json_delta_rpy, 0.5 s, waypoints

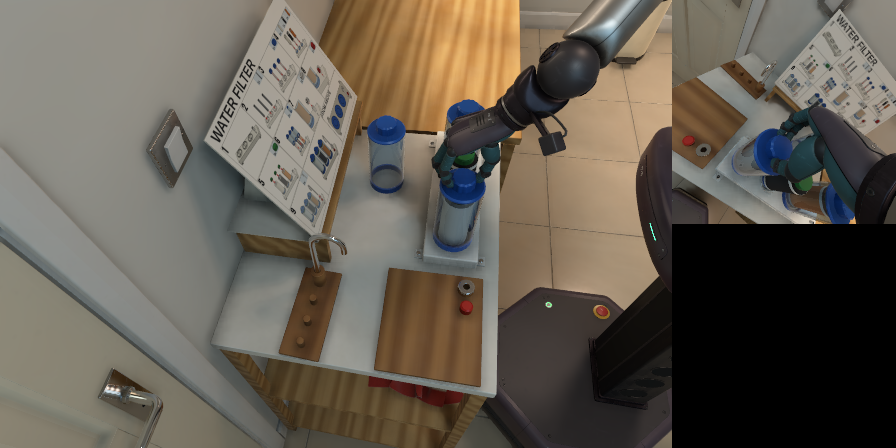R 431 -4 226, -1 0 -100, 99 13 -1, 34, tips 15 22 124, 24 71 125, 7 71 125, -10 43 56, -22 42 51. Base. Camera 484 546 868, 19 -54 -82, -98 -20 -9

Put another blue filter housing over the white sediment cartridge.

{"arm": {"position": {"x": 0.0, "y": 0.0, "z": -2.0}, "rotation": {"roll": 0.1, "pitch": -0.5, "yaw": -60.1}, "grip": 0.21, "thumb": {"thumb_x": 3.0, "thumb_y": 26.4, "thumb_z": -7.6}, "index": {"index_x": -2.5, "index_y": -15.4, "index_z": -4.0}, "middle": {"middle_x": -0.6, "middle_y": -14.6, "middle_z": -5.1}, "ring": {"ring_x": -0.4, "ring_y": -0.5, "ring_z": -0.3}, "little": {"little_x": 0.4, "little_y": 0.0, "little_z": -0.1}}, "base": {"forward": -0.3, "left": -0.6, "turn_left": 0.0}}
